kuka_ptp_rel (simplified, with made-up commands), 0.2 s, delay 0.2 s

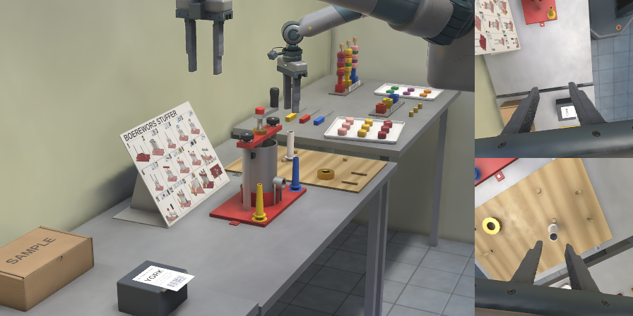R joints 81 46 -104 73 -91 69 -24, 683 -417 193, 0 -2 -100, 79 -62 1, 43. L joints 120 54 -115 99 -73 87 -51, 598 369 493, 0 0 -100, -100 3 0, 57. Torso joints 885. Camera -260 1982 884, 41 -85 -32, -90 -43 0

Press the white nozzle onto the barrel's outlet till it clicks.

R: PTP_REL {A1 -0.73, A2 -0.60, A3 0.10, A4 -1.25, A5 0.32, A6 -0.12, A7 0.48}
